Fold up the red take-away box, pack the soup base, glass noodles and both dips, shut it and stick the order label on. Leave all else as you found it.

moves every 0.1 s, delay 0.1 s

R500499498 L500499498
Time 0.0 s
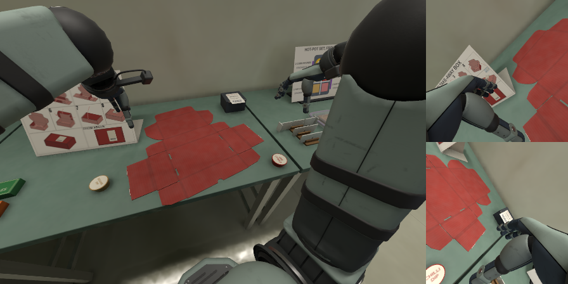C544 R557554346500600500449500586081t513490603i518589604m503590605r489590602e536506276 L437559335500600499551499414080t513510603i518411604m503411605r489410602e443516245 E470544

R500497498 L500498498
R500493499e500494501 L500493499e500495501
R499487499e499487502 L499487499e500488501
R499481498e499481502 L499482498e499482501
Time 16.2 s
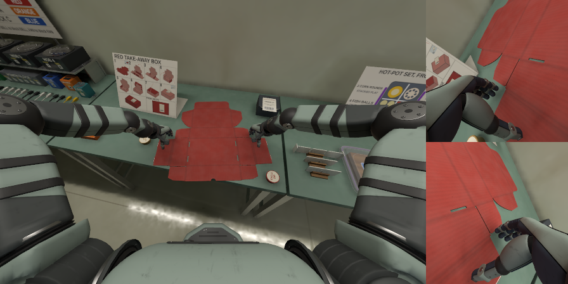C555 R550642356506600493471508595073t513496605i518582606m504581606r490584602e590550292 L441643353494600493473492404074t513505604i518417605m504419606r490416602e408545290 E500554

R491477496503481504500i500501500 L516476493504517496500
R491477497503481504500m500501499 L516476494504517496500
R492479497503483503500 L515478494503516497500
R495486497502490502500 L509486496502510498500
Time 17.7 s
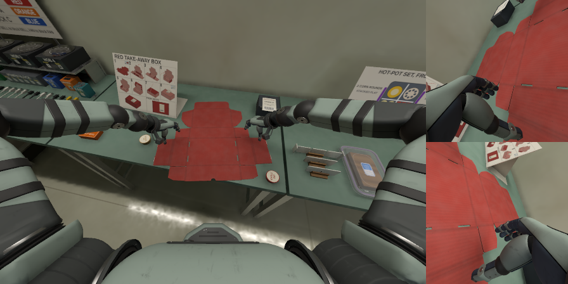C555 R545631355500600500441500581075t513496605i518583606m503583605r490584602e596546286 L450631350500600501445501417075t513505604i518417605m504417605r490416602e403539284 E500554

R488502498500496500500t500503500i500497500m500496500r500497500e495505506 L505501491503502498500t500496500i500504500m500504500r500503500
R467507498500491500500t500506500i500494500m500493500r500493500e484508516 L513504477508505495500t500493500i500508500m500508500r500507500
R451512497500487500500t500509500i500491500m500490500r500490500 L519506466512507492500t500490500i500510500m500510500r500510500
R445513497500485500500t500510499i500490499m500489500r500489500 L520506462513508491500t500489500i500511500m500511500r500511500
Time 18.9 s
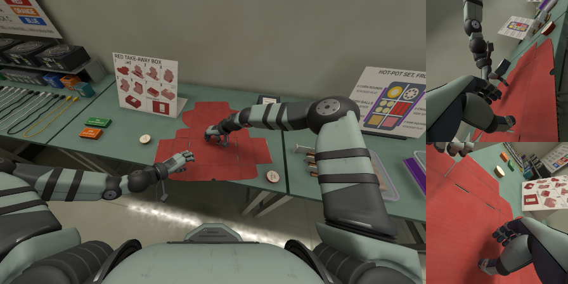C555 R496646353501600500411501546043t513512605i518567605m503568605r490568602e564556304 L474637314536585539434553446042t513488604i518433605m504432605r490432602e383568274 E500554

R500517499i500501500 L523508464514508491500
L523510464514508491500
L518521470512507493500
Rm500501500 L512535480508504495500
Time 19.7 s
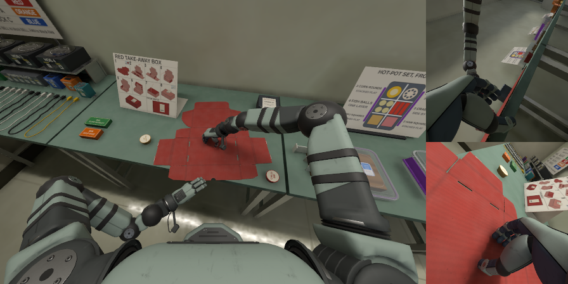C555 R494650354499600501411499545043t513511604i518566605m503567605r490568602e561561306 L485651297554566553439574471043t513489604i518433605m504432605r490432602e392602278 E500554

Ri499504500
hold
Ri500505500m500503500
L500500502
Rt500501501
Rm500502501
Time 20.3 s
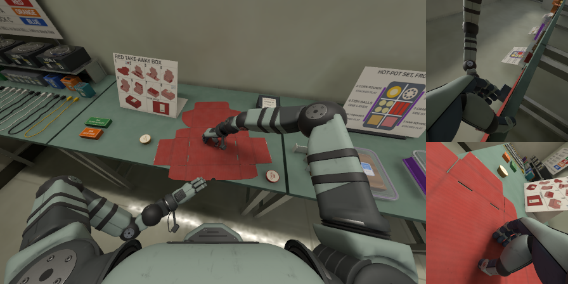C555 R494650354499600500411499545044t513511604i517567605m503568605r490568602e561561307 L485651297554566552438573471043t513489604i518433605m504432605r490432602e392602278 E500554

Ri500505501
hold
R503509498i500503500m500501501 L500501501
Rt499501500 L500506508
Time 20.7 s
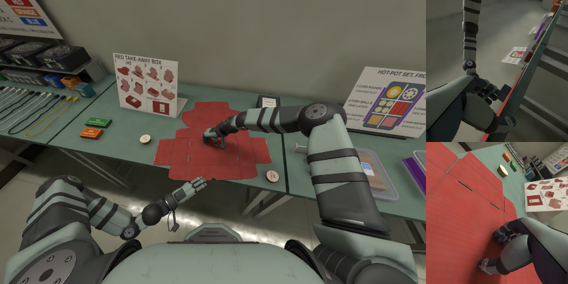C555 R494650354500600500411500545045t513511605i518569606m503568605r490568602e561560307 L485651297554566552438573471043t513489604i518433605m504432605r490432602e392602278 E500554

L500510516
Rt500501499m499500500 L500508520
Rt500507499i500496500m500498500 L500503519
Rt501514498i500492499m500496499 L501497516
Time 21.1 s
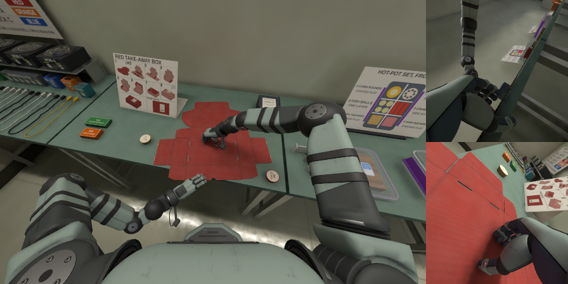C555 R494650354500600500411500545047t513510605i518571605m503568605r490568602e561560307 L485654303554566552438573471043t513489604i518433605m504432605r490432602e394601280 E500554

Rt501518497i500490499m500495499 L501492513
L500484508e493486500
Rt500511499m500499500 L500476505499501501500e489480497
Rt500498501i500496501m500502501 L500469507497502501500
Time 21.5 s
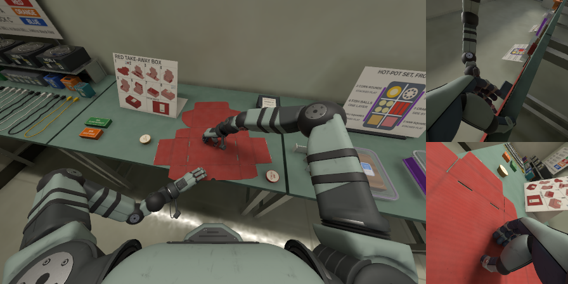C555 R494650354499600501411499545030t513522603i518566605m503563604r490568602e561561306 L485651308554566552438573471043t513489604i518433605m504432605r490432602e393597281 E500554

Rt499487502i500502501m500505501r500499500 L501465515497503501500
Rt499484502i500504501m500505501 L501466526496505502500t497498500
Rt499481502i501505501m500503500 L501471536495507503500t494496500
Rt500480502m500501500 L502481543493509505500t493494500
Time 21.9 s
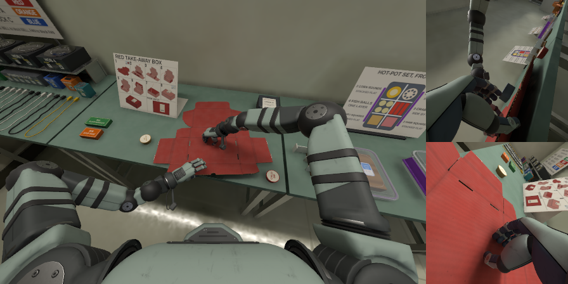C555 R494650354499600501411499546031t512523603i517565605m503567605r490568602e562561307 L485638313555569546436571471048t517493604i518433605m504432605r490432602e389584282 E500554

Rt501484500i501504500 L502492546492510507500t493493500
Rt501486500i501504500 L501504545492509507500t492493499
Ri501504500 L501512539494508506500t492494499
L501510524497505503500t491495499
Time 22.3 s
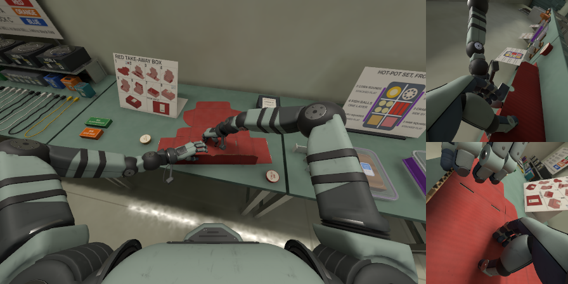C555 R494650354499600501411499546047t512508604i517567605m503568605r490568602e561561307 L485635330554578531427562472044t516489605i518433605m504432605r490432602e394569288 E500554

hold
Rt500498500 L500502502t492499500
Rt500499500 L500500498501499500500
Rt500501501i501504501m500499501 L500495482504496498500t494501500
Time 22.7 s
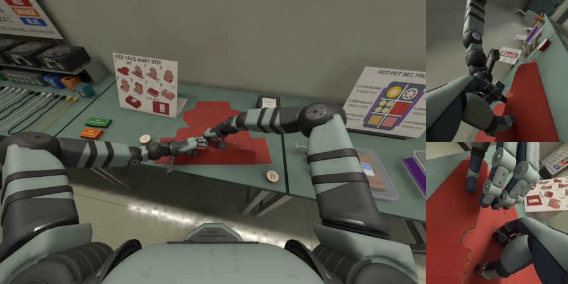C555 R494650354499600501411499546051t513504604i517567605m503568605r490568602e561561306 L485637335554580526424559474040t512485604i518433605m504432605r490432602e397569290 E500554

R504505497t500502501 L498491465507492495500t495502500
R503486497t499504500e505491497 L493493454508490494500t498504500
R503463496t499504500m500498500e508478494 L487497454508490494500t500505500
R503447494500503500500t500504500i500499500 L475494463506493496500t503503500
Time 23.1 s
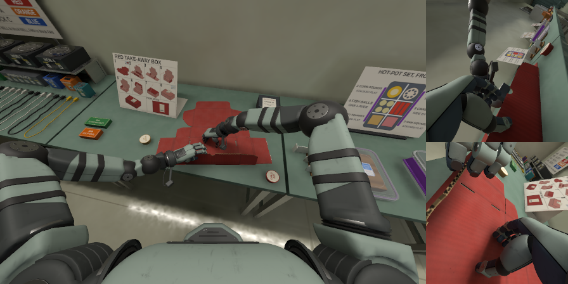C555 R495649353500600500411500545051t513505605i518569606m503569606r490568602e562559306 L485634325555576535429564472040t507485604i518433605m504432605r490432602e390572283 E500554

R505448489499507500500t500503499i500497499e506479494 L464489473503496498500t505502500e467500449
R507464483499512501500i499497499e513474488 L458485481e467492437
R510481479499516501500t500501500m500501500e511478489 L458485486500500500500t503500500e471497424
R511492480499516501500 L463485490e480515417
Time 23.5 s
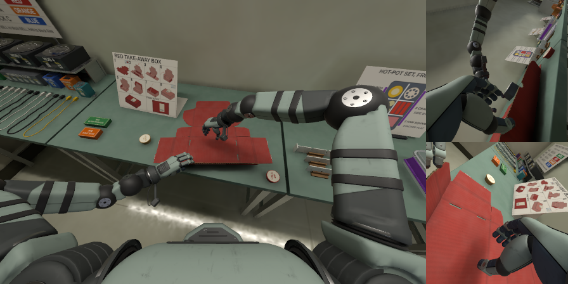C555 R496629349500600499416500554045t513510604i518568605m504567606r490568602e568546300 L471629311555570545435570470044t511489604i518433605m504432605r490432602e377573262 E500554

R509499482498514500500 L470488492499500500500e492535419
R508500484499513500500 L472489493e502535433
R509501481499515500500 L481493495e505523461
R511500478498517501500 L491498497e502507485
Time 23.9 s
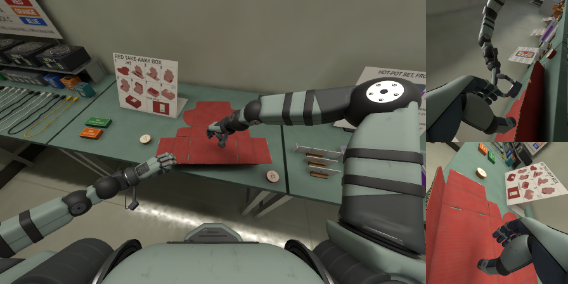C555 R500628342499600497429501571045t513511605i517568605m503568606r490568602e572542298 L457624308555570546435570471044t513489604i518433605m504432605r490432602e372584229 E500554

R512501476498518501500 L500499499499500500500
R512501476498519501500
R511500476498519500500
R511500475498519500500
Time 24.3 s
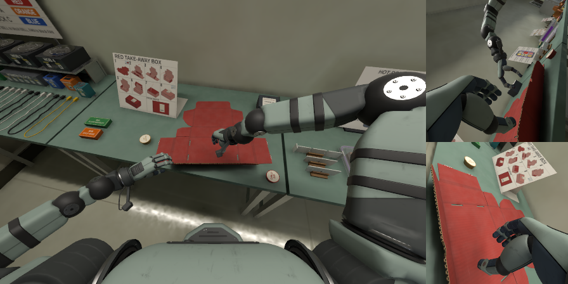C555 R504628333497600496447502585045t513511605i517568605m503568606r490568602e573538295 L455623308555571545435570470044t513489604i518433605m504432605r490432602e373586225 E500554

R511500475498519500500
R511501476499519501500
R508501484499513501500
R504500493
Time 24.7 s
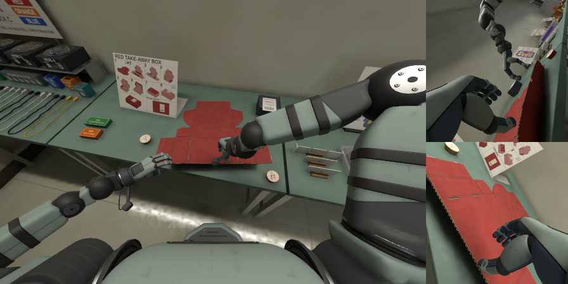C555 R509628322495600494476505597045t513511605i517568605m503568606r490568602e568533294 L455624308555571545435570470044t513489604i518433605m504432605r490432602e373586225 E500554

hold
R501500499
hold
hold
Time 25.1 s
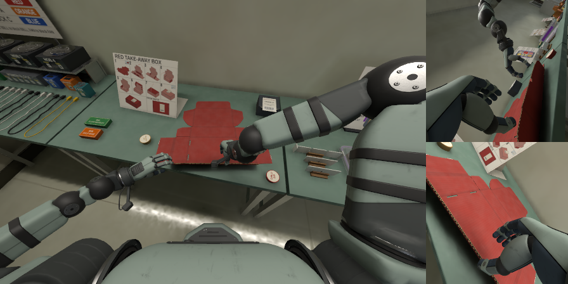C555 R510628320494600493480505598045t513511605i517568605m503568606r490568602e567532293 L455624308555571545435570469044t513489604i518433605m504432605r490432602e373586225 E500554

hold
L501499497
hold
hold
hold
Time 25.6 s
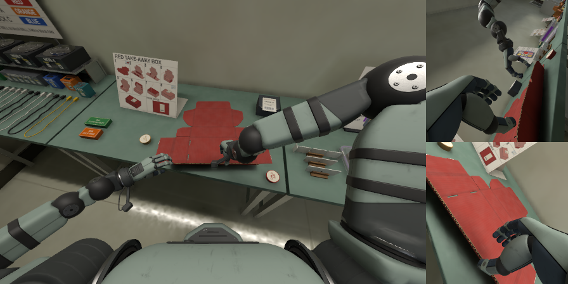C555 R510628320494600493480505598045t513511605i517568605m503568606r490568602e567532293 L455623307555571545435570469044t513489604i518433605m504432605r490432602e373587225 E500554

R500513494500502500500t500502500i500497500m500497500r500497500
R500525490t500505500i500495500m500495500r500495500
R500528494500502500500m500495500r500495500
R501522500t500505500i500495500m500495500r500495500
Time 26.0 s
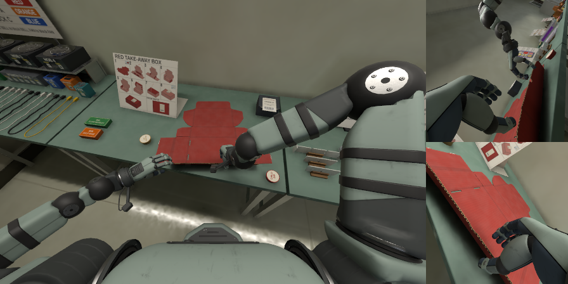C555 R509635318494600493482506598039t513513605i517564605m504564606r490564602e564535296 L455623307555571545435570469044t513489604i518433605m504432605r490432602e373587225 E500554

R501512501t500505500i500495500m500494500r500495500
R501504499t500505500m500494500r500495500
Rt500505500i500496500m500494500r500495500
Rt500505500i500496500m500494500r500495500
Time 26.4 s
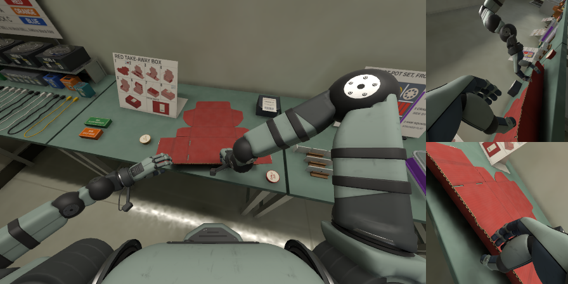C555 R509640319494600493483506598027t513519605i517559605m504558606r490558602e561539299 L455623307555571545435570469044t513489604i518433605m504432605r490432602e373587225 E500554

Rt500505500i500496500m500494500r500495500
Rt500505499i500496500m500494499r500495500
Rt500505499i500496500m500494499r500495500
Rt500505500i500495500m500495500r500495500
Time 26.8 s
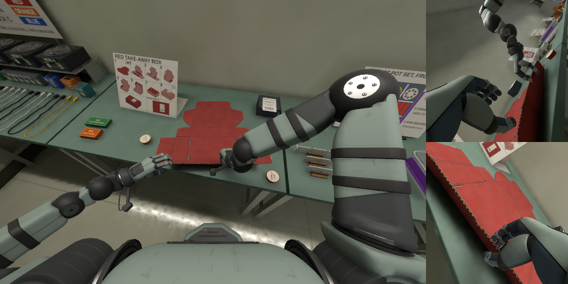C555 R509640319494600493483506598015t513525604i517554605m504550605r490552602e561539299 L455623307555571545435570469044t513489604i518433605m504432605r490432602e373587225 E500554

Ri500495500m500495500r500494500
Rt500504500i500495500m500495500r500494500
Rt500505500i500495500m500495500r500494500
Rt499500500i500495500m500500499
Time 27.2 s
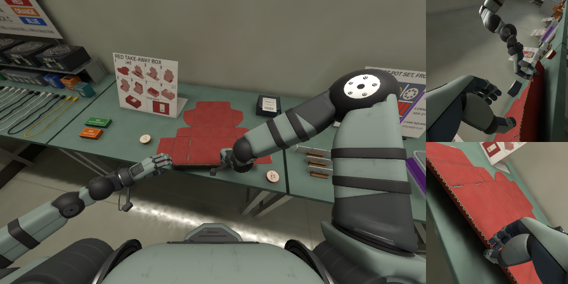C555 R509640319494600493483505598006t513528605i517548605m503546606r490545603e561539299 L455623307555571545435570469044t513489604i518433605m504432605r490432602e373587225 E500554

Ri500494500m500500499
Rt501517494i500492497m500494497r500497500
Rt504532485i499484492m501489496
Rt506540475i499478486m501487493
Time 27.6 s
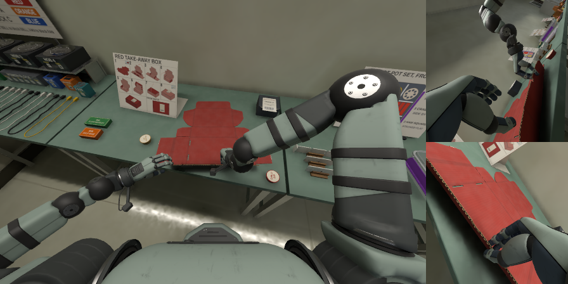C555 R509639319494600494483505598003t513530604i518546606m503545605r490541603e561539299 L455623307555571545435570469044t513489604i518433605m504432605r490432602e373587225 E500554

Rt505536478m501486493r501493496
Rt504533479r502492496
R502502499m501487493
R502500506i499480489
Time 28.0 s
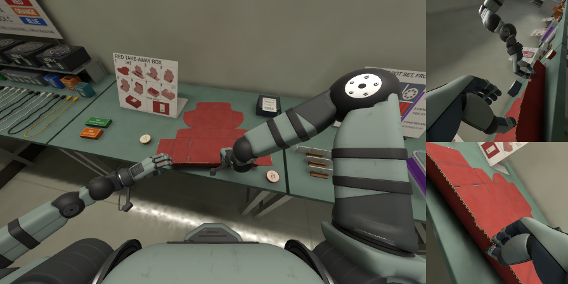C555 R509639319494600495483504598000t514534603i517544604m503543605r489540602e561539299 L455624307555571545435570470044t513489604i518433605m504432605r490432602e373587225 E500554

R502497513e508503500 L501500500
R502499512r500494497e506505501 L504507503501502499500
R501503507e501507503 L506515508502504498500
R501507503 L506520510503505498500e497464564
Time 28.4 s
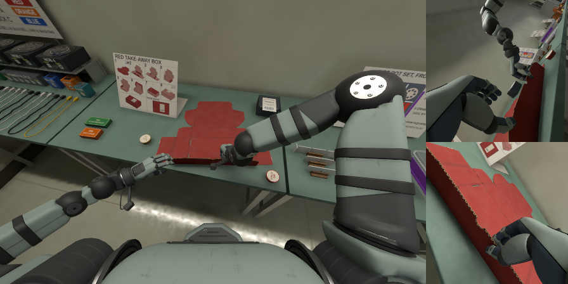C555 R509638324494600494483505598000t514534603i518544605m504542605r490539602e564540299 L456625308557569544436571471044t513489604i518433605m504432605r490432602e372585228 E500554

R501509501 L504521512503505498500
L501519521501506498500
Rt504534478m501490495r501497498 L500513532500507497500
R501508499 L502504542499508497500
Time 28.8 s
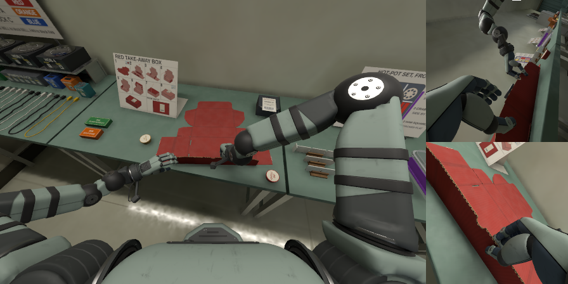C554 R509639325494600494483505598000t514533603i518543604m504541604r489538602e564541300 L456634316562567541435573478044t513489604i518433605m504432605r490432602e374573257 E500554

L508497546497509499500
L521494543494511501500
L533494536493514502500
L542496522493515503500
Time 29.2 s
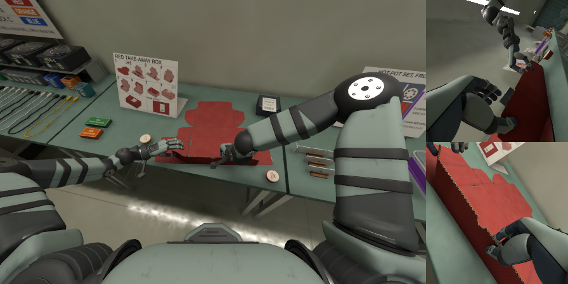C555 R510639325494600494483505598000t514533603i518543604m502541604r490539601e564541300 L462633333568568526433573484045t513490604i518433605m504432605r490432602e384573276 E500554

L547499508494516504500
L547501491496515505500t500497500
L543503479498514505500
L531504472500512505500t500497500
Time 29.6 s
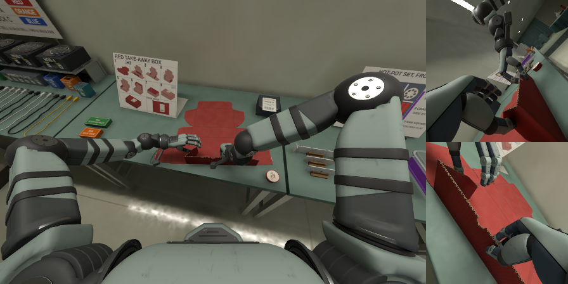C555 R509639325494600494483505598000t514533603i518543604m502541604r490539601e564541299 L480634333567574505426567495045t512490604i518433605m504432605r490432602e397572291 E500554

L519505472500509504500t501497500
L509503482500505502500
Lt505497501
Lt508497501
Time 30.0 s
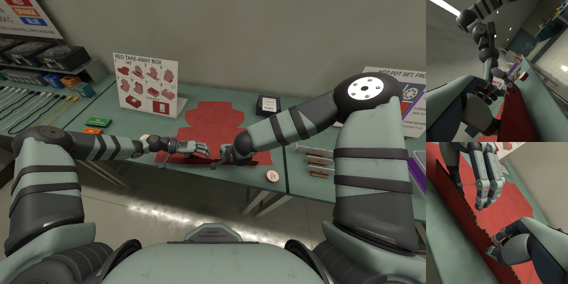C555 R509639324494600494482505598000t514532604i517542604m502540603r490537601e564541300 L487635325564577499423564503045t506490604i518433605m504432605r490432602e402568295 E500554

Lt510496501
Lt511496501
Lt513496501
Lt514496501
Lt514496500
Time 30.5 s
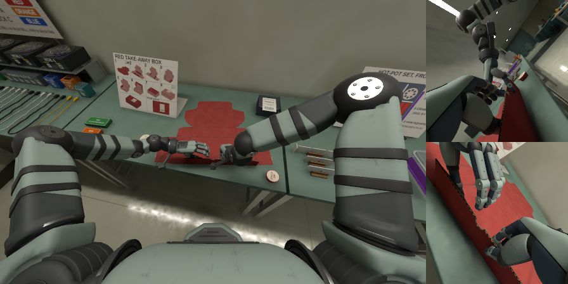C555 R509639324494600494482505598000t515531604i517541603m502539603r490537600e564541300 L487635325564577499423564504045t507490604i518433605m504432605r490432602e402568295 E500554

Lt514495500
L501501499499499499500t515495500
L491498514499494497500e492510496
L480496528499489496500e486514492
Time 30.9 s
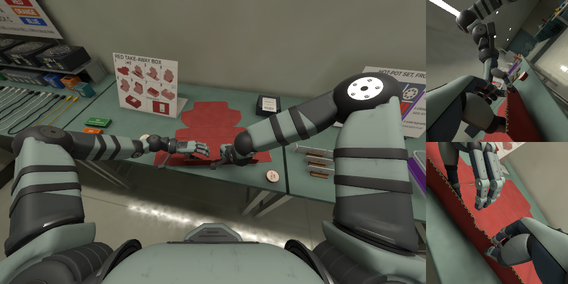C555 R509639324494600494482505598000t514531604i517541603m502540603r490538601e564541299 L486635326564577499423564503043t515489605i518433605m504432605r490432602e402568294 E500554

L466495531500486495500
L458495524501485495500t498500500
L455494516502484496500t492503500
L457492513501485498500t491504500
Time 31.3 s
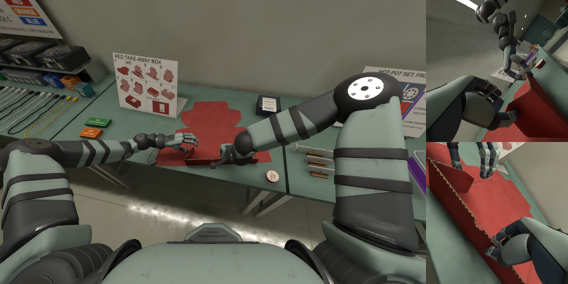C555 R509639324494600494482505598000t514531604i517541603m502540603r490538601e564541299 L472633337568572512429569488040t521485605i518433605m504432605r490432602e395572289 E500554

L464484523495487499500
L471479536489489501500
L474481545486490501500
L476490548486491501500t499500500
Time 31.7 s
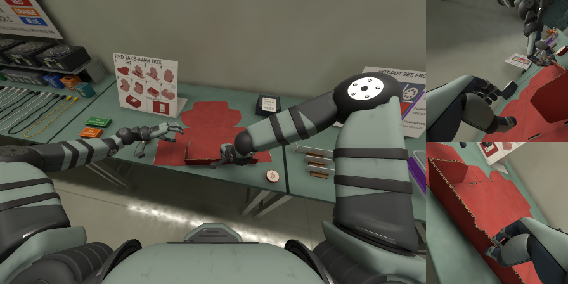C555 R509639325494600494482505598000t514531604i517541603m502540603r490538601e564541300 L457626349566573518433567469044t513489604i518433605m504432605r490432602e389571282 E500554

L479508547488492499500
L483523544491493498500
L487530539493493497500
L490529535494494498500e533550515
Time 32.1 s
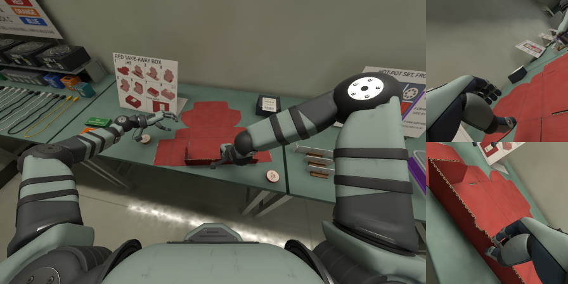C555 R509639324494600494482505598000t514531604i517541603m502540603r490538601e564541299 L448631368565575512438562451044t513489604i518433605m504432605r490432602e396579289 E500554

L492524525495495498500e531541511
L495514511e519523506
hold
hold
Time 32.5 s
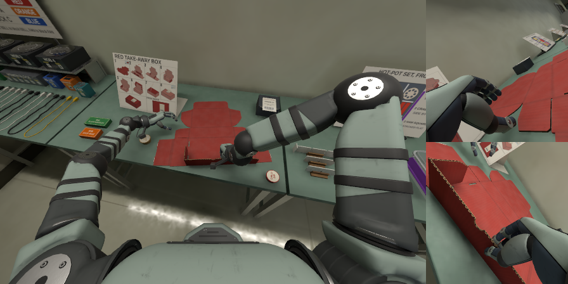C555 R509639324494600494482505598000t514531604i517541603m502540603r490538601e564541299 L445639377566574512442560445044t513489604i518433605m504432605r490432602e407596294 E500554

hold
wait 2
L502500500
hold
L502500500
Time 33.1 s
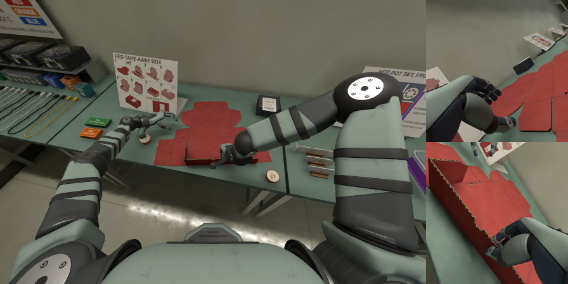C555 R509639324494600494482505598000t514531604i517541603m502540603r490538601e564541299 L445639377566574512442560445044t513489604i518433605m504432605r490432602e407596294 E500554

hold
hold
R501487497
R501469496 L501501498
R500455495m502492495r501496498 L499507493500499500500
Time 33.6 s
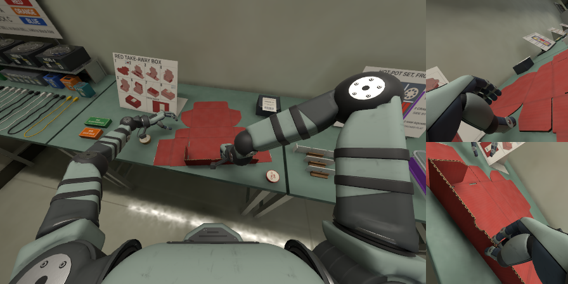C555 R510637324494600493482506598000t514532604i517541604m502540604r490538601e564539298 L446639377566574512442560445044t513489604i518433605m504432605r490432602e408596294 E500554

R500455493 L499514487500497500500
R500471495 L505515486
R501489498i498481488m499490493 L512511491500498500500
L517506497
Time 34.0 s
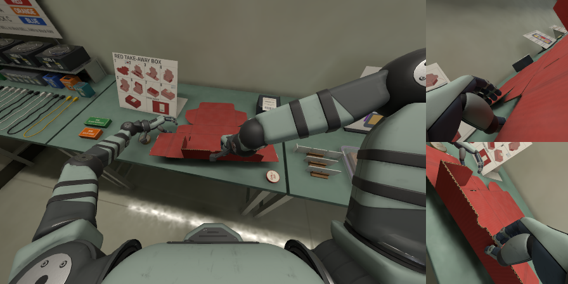C555 R509621322494600494483505598000t516533604i518543604m506541604r490537601e567528290 L446644374566574513444560443044t513489604i518433605m504432605r490432602e404596292 E500554

R501503501 L518502500
R501519499 L513498499
R501535498e491524520 L506496499
R501540499e491530522 L502496500
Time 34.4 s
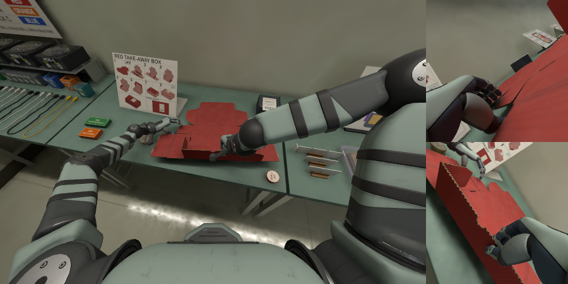C555 R509624322494600493483505598000t515533604i518543604m504540603r490537601e566529291 L452646373566574514445560443044t513489604i518433605m504432605r490432602e404595292 E500554

R501534500e493527518 L503494501
R501525499e494520512 L510485500501500503500
R501516498e496514508 L519476499501501507500
R501507498e498508504 L531473499502501510500
